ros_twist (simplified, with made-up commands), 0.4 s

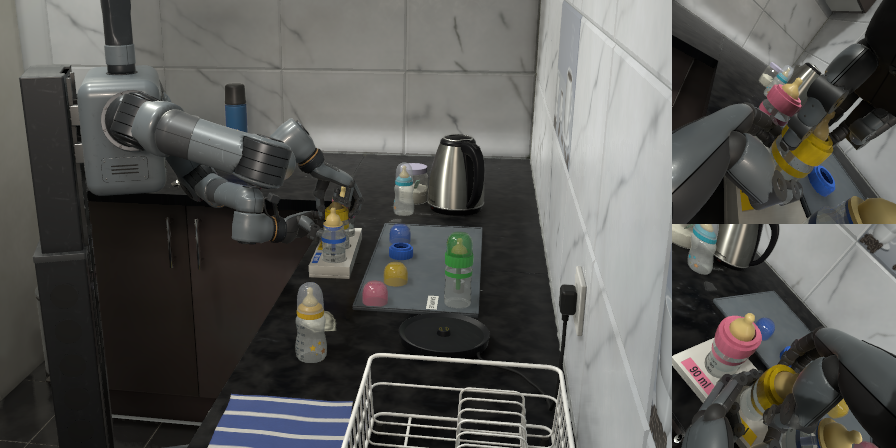R 527 -51 116, 2 1 -100, 100 -6 2, 49, tips 16 10 124, 26 76 125, 6 76 125, -14 43 57. L 525 -51 67, 89 -38 -26, -39 -92 0, 47, tips 15 -14 123, 26 -77 125, 6 -78 125, -14 -43 57. Base. Camera 138 -1927 727, 19 93 -32, 98 -20 -1

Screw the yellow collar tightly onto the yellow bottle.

right_twist: {linear: {x: -0.003, y: 0.001, z: 0.005}, angular: {x: 0.01, y: -0.02, z: 0.23}}
right_gripper: {position: 0.035}
right_thumb: {thumb_x: -0.020, thumb_y: -0.075, thumb_z: 0.028}
right_index: {index_x: 0.004, index_y: 0.039, index_z: 0.011}
right_middle: {middle_x: 0.000, middle_y: 0.040, middle_z: 0.015}
right_ring: {ring_x: 0.000, ring_y: 0.000, ring_z: 0.000}
left_twist: {linear: {x: 0.002, y: 0.000, z: 0.000}, angular: {x: 0.01, y: -0.01, z: 0.01}}
left_gripper: {position: 0.033}
left_thumb: {thumb_x: -0.012, thumb_y: 0.073, thumb_z: 0.026}
left_index: {index_x: 0.004, index_y: -0.041, index_z: 0.012}
left_middle: {middle_x: -0.001, middle_y: -0.039, middle_z: 0.016}
left_ring: {ring_x: 0.000, ring_y: 0.000, ring_z: 0.000}
cmd_vel: {linear: {x: 0.000, y: 0.000}, angular: {z: 0.000}}
